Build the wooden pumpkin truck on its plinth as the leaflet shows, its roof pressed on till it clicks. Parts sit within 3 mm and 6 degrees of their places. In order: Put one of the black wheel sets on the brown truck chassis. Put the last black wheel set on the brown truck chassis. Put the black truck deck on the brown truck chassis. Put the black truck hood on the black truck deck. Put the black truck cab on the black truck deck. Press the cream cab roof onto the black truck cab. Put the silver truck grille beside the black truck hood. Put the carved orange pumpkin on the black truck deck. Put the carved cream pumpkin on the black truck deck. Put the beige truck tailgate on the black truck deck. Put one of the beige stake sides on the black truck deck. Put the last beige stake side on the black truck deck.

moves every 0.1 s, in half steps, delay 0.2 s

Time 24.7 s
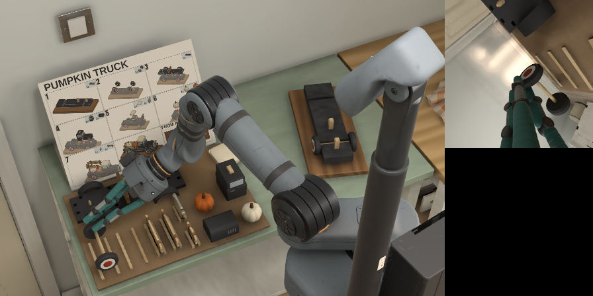C547 R414852521422554467549584521019e488762525

R582472568499528501500
R586480569499528501500
R586486569500528500500
R586488572500530500500
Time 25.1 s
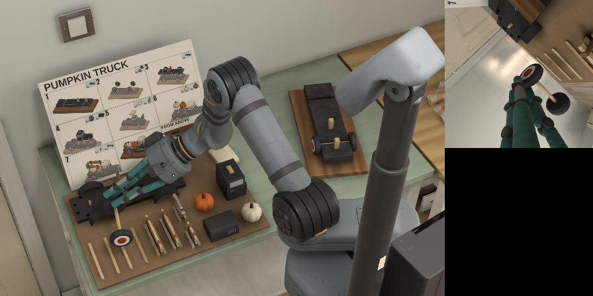C547 R428843533418554481552584512019e499750526

R586490572500530500500
R587492571500530500500
R587492571500530500500
R589494569500530500500
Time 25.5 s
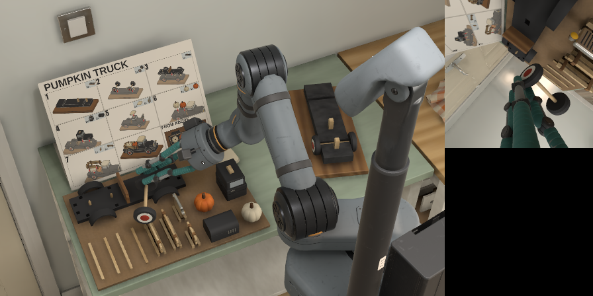C547 R447841547415553500553585500019e513745530

R589494569499530499500
R587494571499530499500
R589494569500530500500
R589494566500530500500
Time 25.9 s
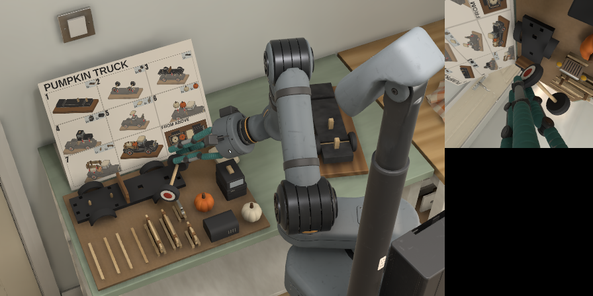C547 R463839560417553516552585490019e526743533

R590494568500532500500
R590496568500532500500
R589498566500530500500
R590498568500530500500
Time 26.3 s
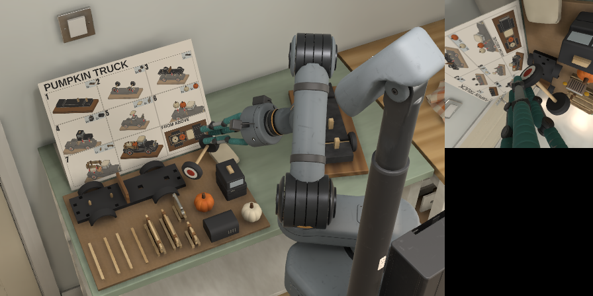C547 R485838577424553537548585476019e538741535

R592498566501530499500
R593498565501530499500
R592498564500532500500
R592500564500532500500
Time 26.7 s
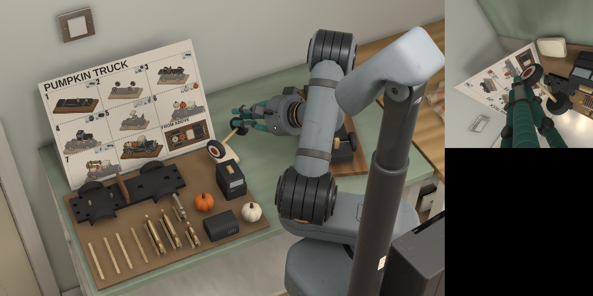C547 R505838591434553553542585467019e548741537

R592500564500532500500
R594500564500532500500
R593502562500530500500
R593502562501530499500
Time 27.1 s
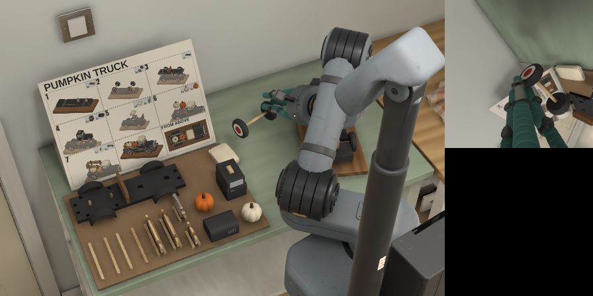C547 R524838605447553566533585458019e556742539

R592502561501532499500
R591502558500532500500
R589506558500530500500
R589508558500530500500
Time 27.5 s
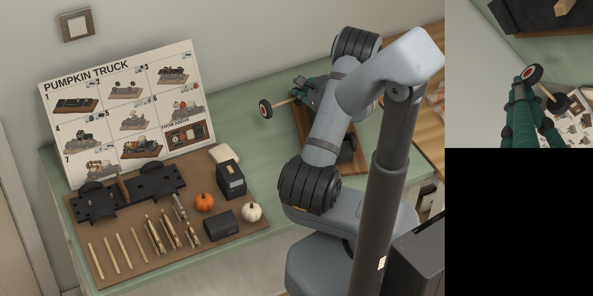C547 R544838619464553577523585452019e561744542

R586512555501530499500
R580516552501528499500
R566532544500522500500
R552548536500518500500
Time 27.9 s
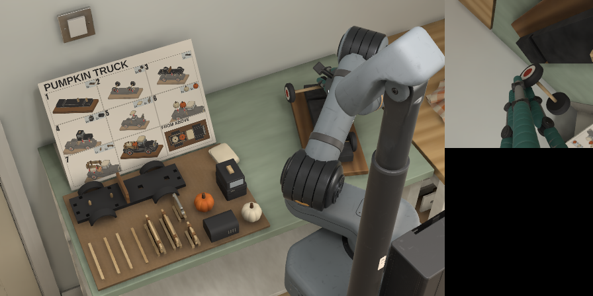C547 R563841631481553583512585448019e565747546

R530552521501512499500
R510544507
R499526499
hold
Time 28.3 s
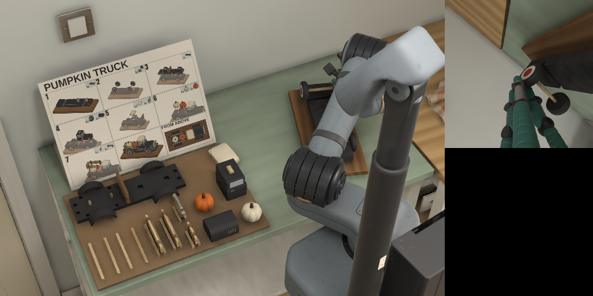C547 R573850638490553584506585448019e569757552

hold
R500500500
hold
hold
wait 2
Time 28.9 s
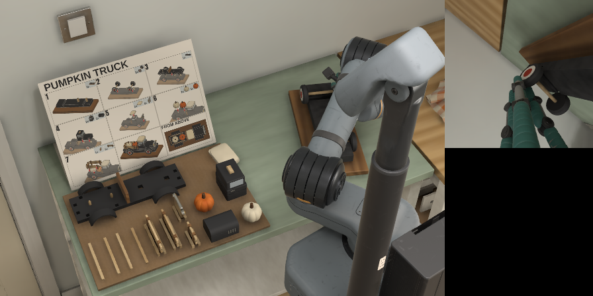C547 R573852637491553585507585448019e569760553

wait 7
R500502500
R500506500499500501500
R500510500
R500512500
R500512500499502499500
R500510500
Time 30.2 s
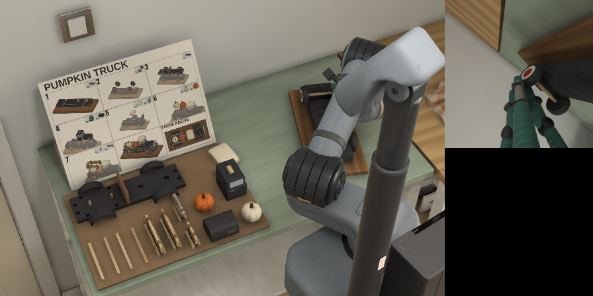C547 R573854637490553584506585447019e569760553

R500510500
R500510500
R500510500
R500510500
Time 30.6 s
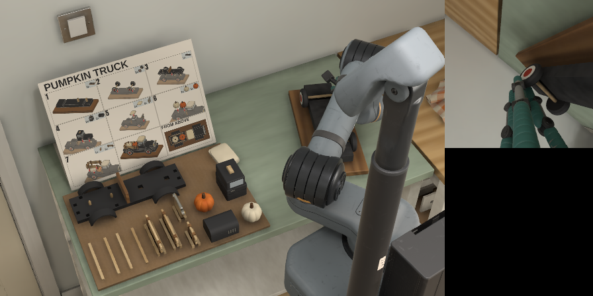C547 R573856637491554584506584447019e569762554

R500512500
R500512500500500500500
R500510500
R501510501
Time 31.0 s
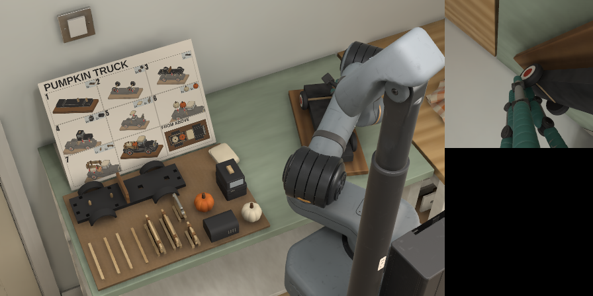C547 R573859637491554584506584446019e569764554

R500508500
R500506500
hold
R500502500500500500500
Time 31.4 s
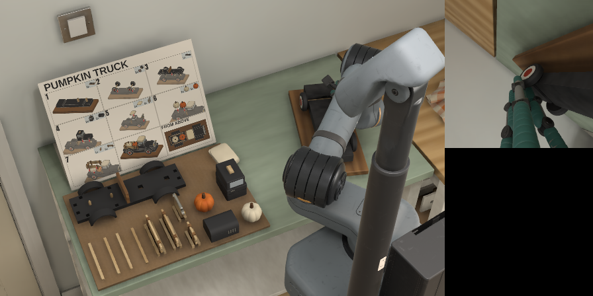C547 R573860637491553584506585447019e570766555

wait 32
R501500499499500499521
hold
R501500499
R501496499
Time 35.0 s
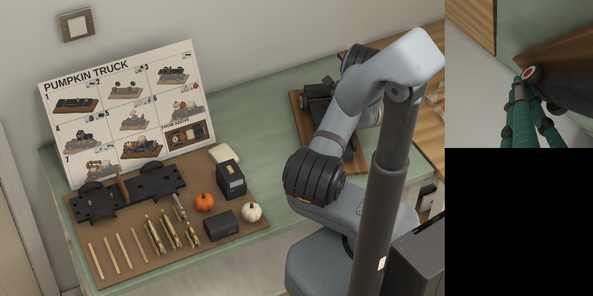C547 R573860637491553584506585447019e570766555

R503482491
R501466482
R491448475500494500500
R474436472500484500500
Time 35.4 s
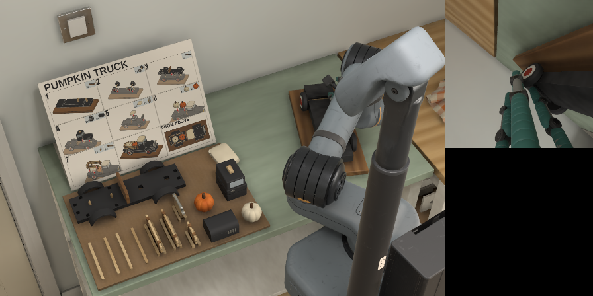C547 R574858636491554584506584447040e570764554

R444436463499468499500
R413444452496452496500
R392464442493440493500
R383484437493430490500
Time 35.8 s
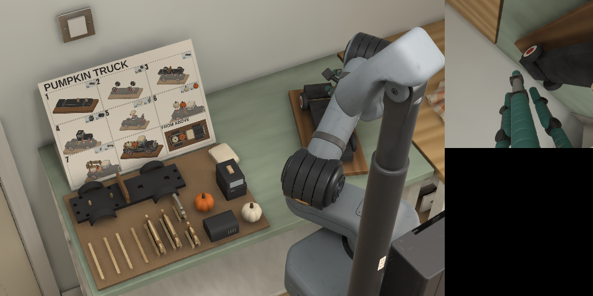C547 R570847631485554583511584447040e569752548

R390498438493424485500
R400502442494422480500
R409504445495422473500
R417506448497422469500
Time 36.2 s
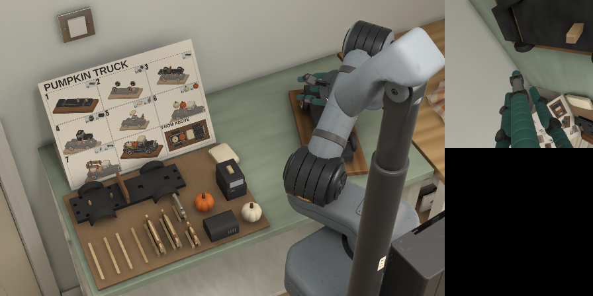C547 R545841617451561563543579457040e568743546

R424506452499422463500
R431506456501424462500
R436506457502426458500
R440506459504428456500
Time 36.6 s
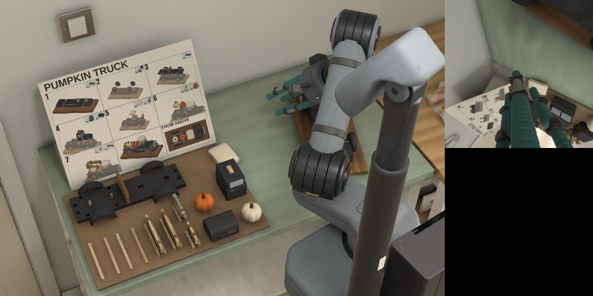C547 R527841606440574530576565490040e560738550

R443506461504430456500
R447506463505430455500
R448504464508430455500
R447504466509432453500
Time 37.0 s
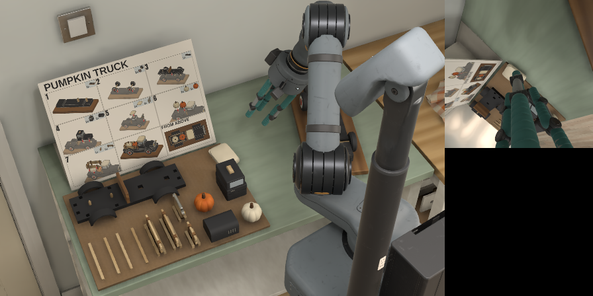C547 R515842598455589506586541531040e544735551

R449504467511432452500
R450504468512432453500
R450504468512432453500
R451504467513432455500
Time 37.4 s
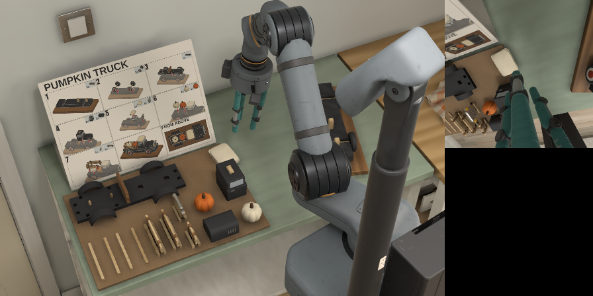C547 R503843590492600497563508578040e524735547

R450504468516432454500
R450504471516432454500
R449504470516430454500
R449504470518430456500
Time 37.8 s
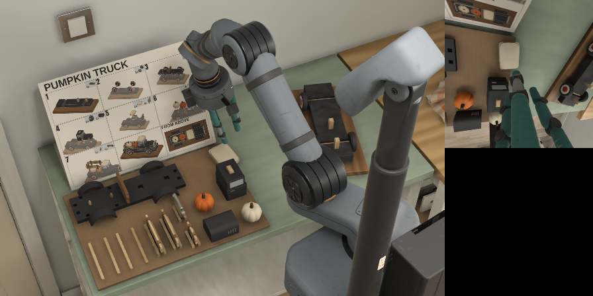C547 R493844583523597511515485598040e504738536

R446502470519430457500
R446502470521428459500
R443504467519428460500
R440504467518428462500
